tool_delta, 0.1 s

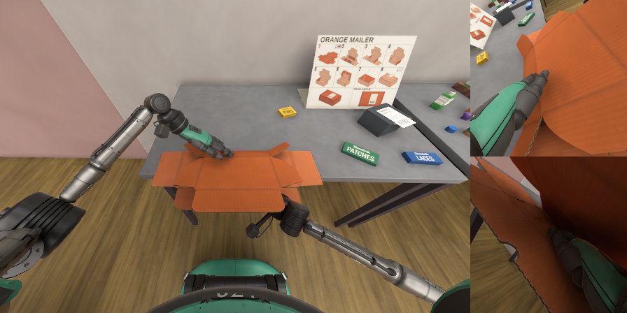R 48 527 261, -18 91 36, -45 -40 80, 29, tips 56 104 74, 27 143 97, 4 153 102, -18 145 98, -40 122 85. L -113 436 316, -7 96 -26, -97 -13 -21, 29, tips 55 -104 74, 25 -143 98, 4 -153 103, -17 -142 101, -40 -123 85. Base. Head 0 43. Camera 1255, 0 79 61, 100 0 0

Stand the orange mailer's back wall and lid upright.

R496491515510500502485t499500500i499490510m498484515r500498502l500500500 L502501518488501503485t500500500i512516513m498506503r499497496l500501500
